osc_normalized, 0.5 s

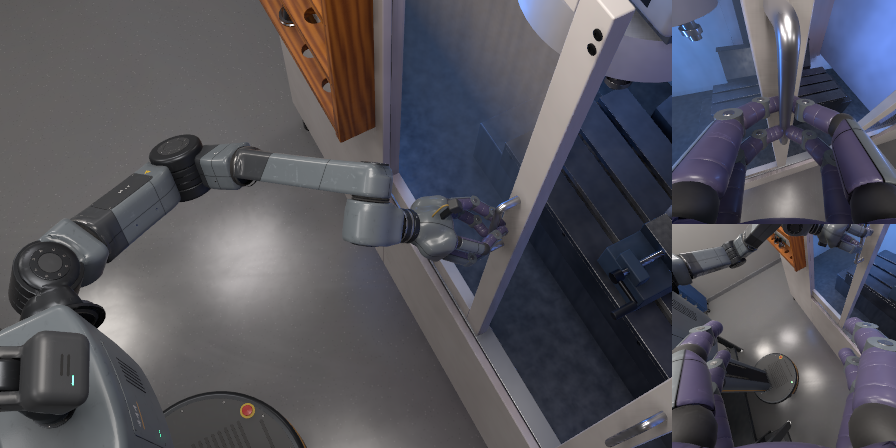R 389 -294 1494, 18 78 -60, 89 -39 -24, 151, tips 22 -87 176, 22 87 176, -22 87 176, -22 -87 176. L 809 8 1343, 82 -25 -51, -29 -96 0, 0, tips 23 8 176, 22 -5 175, -22 -9 174, -22 11 174. Camera 381 -383 2626, 13 38 -91, 89 -44 -6

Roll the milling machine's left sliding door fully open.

[0.003, 0.005, 0.000, 0.000, 0.000, 0.002, -1.00, 0.000, 0.000, 0.000, 0.000, 0.000, 0.000, 0.000, 0.000, 0.000, 0.000, 0.000, 0.000, 0.000, 0.723, 0.000, -0.001, 0.003, 0.085, 1.00, 0.000, 0.000, 0.000, 0.000, 0.000, 0.000, 0.000, 0.004, -0.007, 0.000, 0.000, 0.000]
